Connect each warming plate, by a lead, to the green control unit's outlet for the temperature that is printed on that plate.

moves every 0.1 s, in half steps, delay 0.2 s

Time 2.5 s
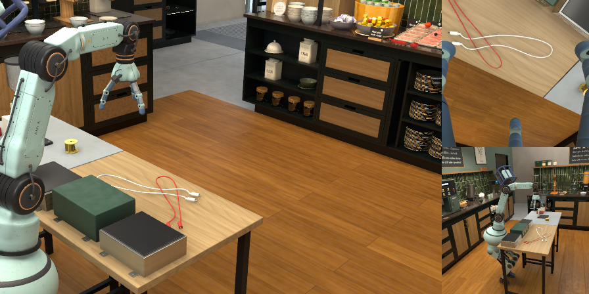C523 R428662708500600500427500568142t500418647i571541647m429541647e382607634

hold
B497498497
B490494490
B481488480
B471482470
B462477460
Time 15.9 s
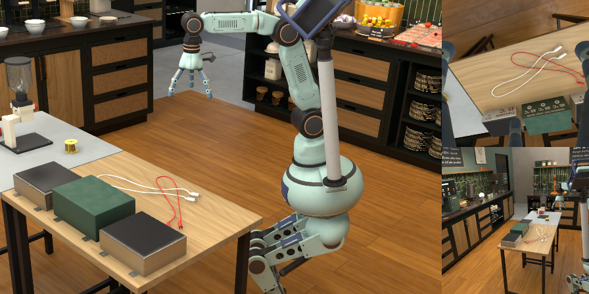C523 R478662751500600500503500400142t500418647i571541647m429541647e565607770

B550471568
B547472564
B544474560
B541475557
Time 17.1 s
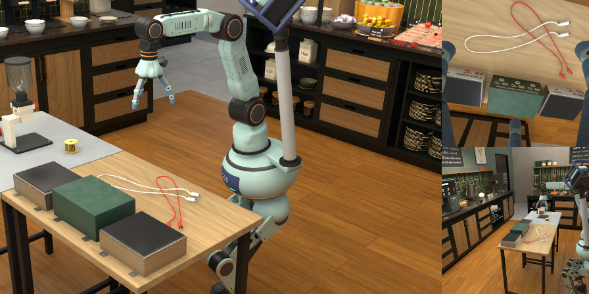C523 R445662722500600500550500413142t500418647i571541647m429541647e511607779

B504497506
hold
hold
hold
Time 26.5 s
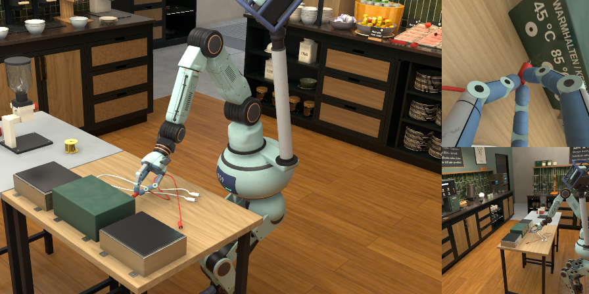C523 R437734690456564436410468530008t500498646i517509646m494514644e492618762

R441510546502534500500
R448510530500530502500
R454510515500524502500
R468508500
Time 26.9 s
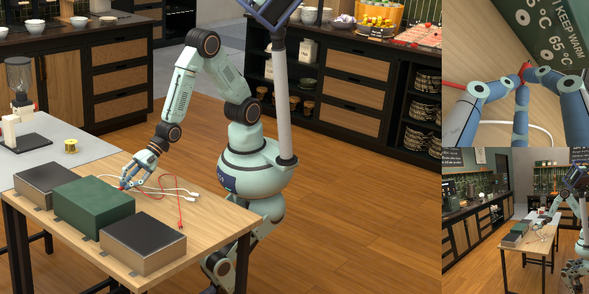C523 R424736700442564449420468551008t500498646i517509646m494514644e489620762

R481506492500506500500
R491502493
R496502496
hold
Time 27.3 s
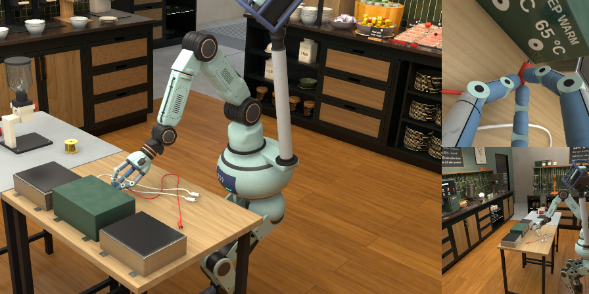C523 R419737700439564453424468556008t500498646i517509646m494514644e487622760

hold
hold
R495498491500498500500
R490498485
R486500482502498500500
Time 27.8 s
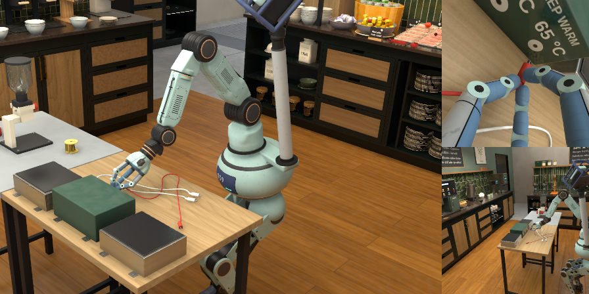C523 R419737699439564453424468556008t500498646i517509646m494514644e487622759

R486500482
R489500487500498500500
R493498489
R493500491
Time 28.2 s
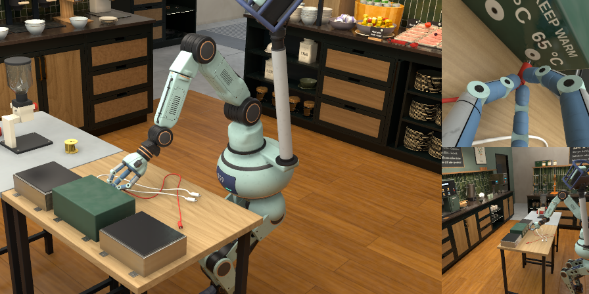C523 R416737696439564453423467555008t500498646i517509646m494514644e486624758

R493500493500498500500
R491498495500486502500
R489498495500476502500
R489498495500480500500
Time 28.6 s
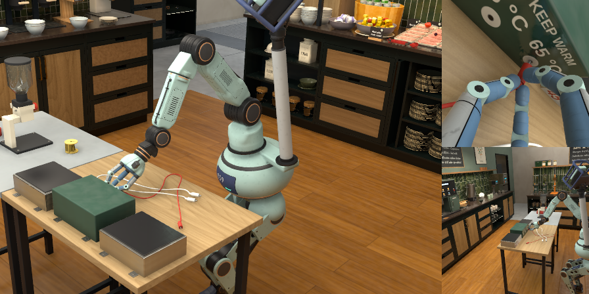C523 R414737694440564452422468553008t500498646i517509646m494514644e485624758

R489498491
R489496489
R485496486
R484496484
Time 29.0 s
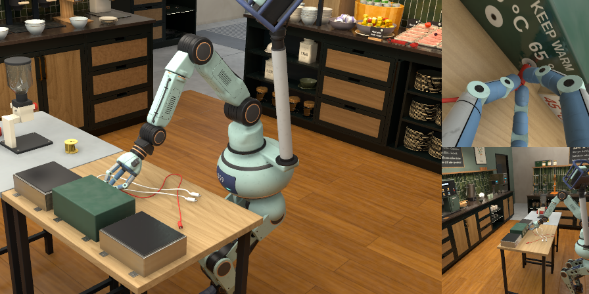C523 R413737694446564446417467544008t500498646i517509646m493514644e483625759

R482498482
R484498482
hold
hold
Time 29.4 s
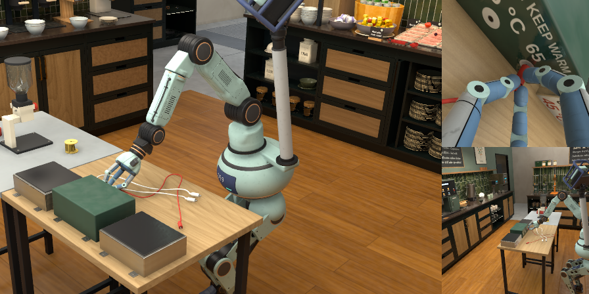C523 R412737693446565446416468544008t500498646i517509646m492513645e483625759

R491498491
R497500494
R500500498
R502500500
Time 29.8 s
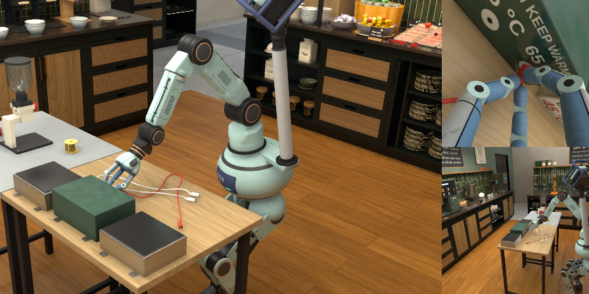C523 R412737693446565446416468544008t500498646i517509646m492513645e483625759

R504500500
R504500502
R504500502
Rt500511494
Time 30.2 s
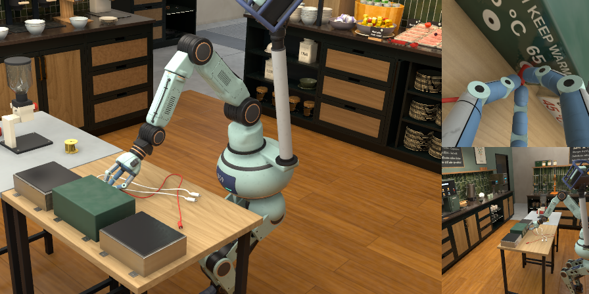C523 R413737693446564445417467544008t500499646i517509646m493513644e483625759

Rt500512494m510485492
Rt500513493
Rt500499498i498499500m493495502
R502500502t500474500i503502500m486498502
R502498502t500471499m484498502
R509490507t500472498m487500501
R519482510t500493500m496500500
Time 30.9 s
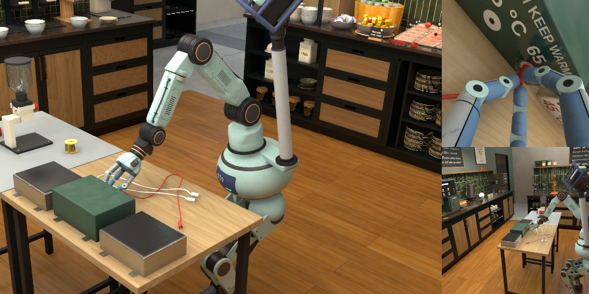C523 R413737693446564445417467544019t500486646i517510646m484511646e483625759

R534480506500492500500t500504501m502500500
R545480495500484500500t500508502
R556486482500476500500
R566490471500468500500
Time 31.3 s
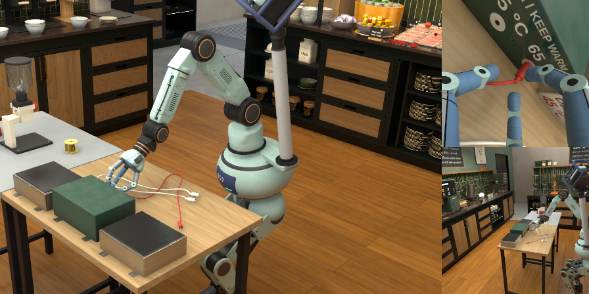C523 R419733694448564443415467541033t500473646i520511646m478511647e487620762

R568492465500464498500t500501500
R567496461500464498500
R567502461500464500500
R567504459500464500500
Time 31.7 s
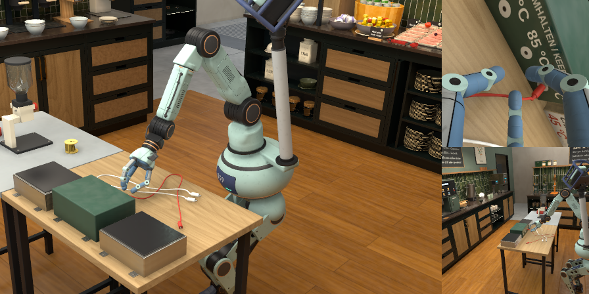C523 R433731687462564433408467520030t500477647i520511646m480511647e491618763

R567506461500464498500
R565508461500464498500
R565512461500464500500
R565514459500464500500
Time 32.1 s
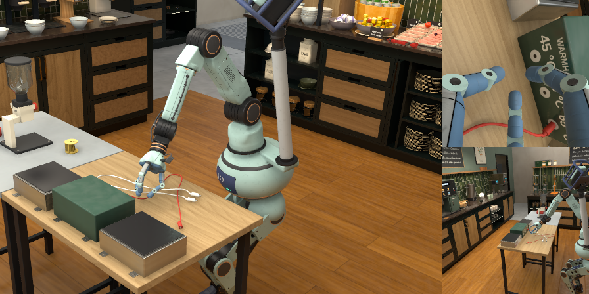C523 R446731679479564426406467498030t500477647i520511646m480511647e491619761

R565516461500464498500
R563516463500466498500
R554514468500470500500
R545512473500474500500
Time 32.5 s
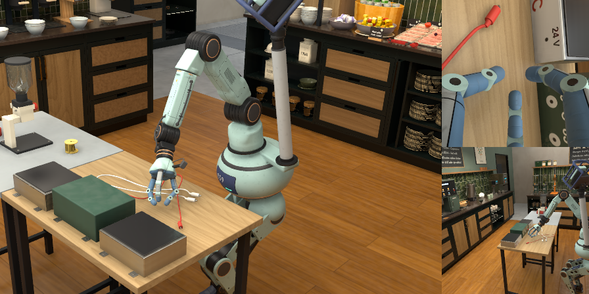C523 R461734671500565424409468473030t500477647i520511646m480511647e490622757

R532508479498482500500
R522508486500488500500
R511504493
R502500498500498498500
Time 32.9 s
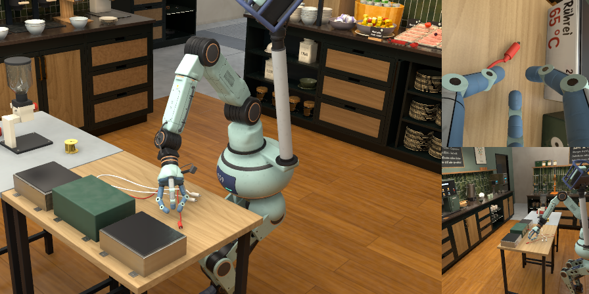C523 R471737665514564425416467457030t500477647i520511646m480511647e490625752

hold
hold
R507504489t500504500i497498500m503498500
R513508477t500507498i492496497m509495497
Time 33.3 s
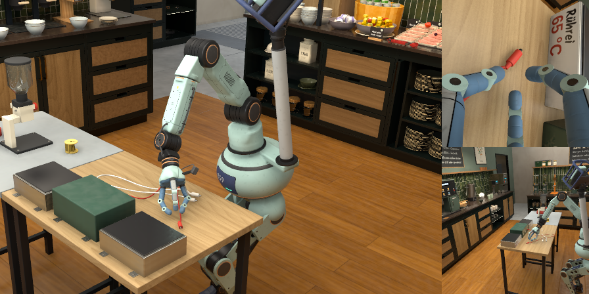C523 R473737664516565425417468454030t500477647i520511646m480511647e490625751

R515512472498500500500t500503500i498499500m503499500
R515516472t500507497i491495496m510495495
R510520481t500498501i502501501m499501501
R505522491t500498501m497501501
